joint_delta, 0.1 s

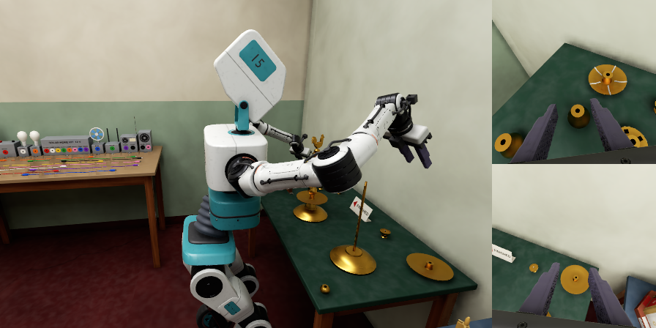R joints 129 55 -101 93 95 -69 -155, 603 -268 454, 68 19 -71, 27 -96 0, 48. L joints 96 63 -122 64 61 -38 -114, 620 663 118, 54 46 -71, 65 -76 0, 54. Torso joints 304. Base. Camera -93 -1013 741, 17 93 -34, 99 -17 2

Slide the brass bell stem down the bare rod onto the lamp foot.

R500501500500500500500500 L489498501494499518499500 B500500500
